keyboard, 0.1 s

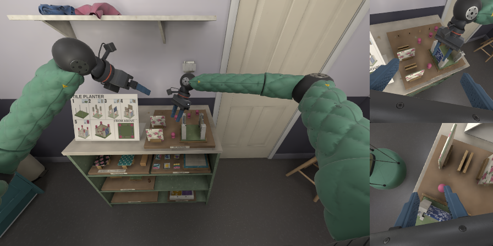R -54 430 611, -35 90 -26, -59 1 81, 44. L -193 210 498, 42 66 62, 84 -2 -54, 110. Base. Camera 621, 0 61 79, 100 0 0

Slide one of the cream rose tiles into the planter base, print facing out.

R> a12 f4 s2 k1 e4 j1
